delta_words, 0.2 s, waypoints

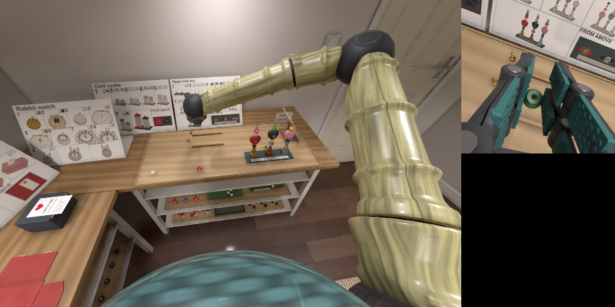R -166 453 699, -18 66 72, 97 1 23, 19. Base. Head -7 45. Camera 651, 0 71 71, 100 0 0

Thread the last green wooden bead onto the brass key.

R right 53 up 15 near 22 cw 1 close 6 B500500500
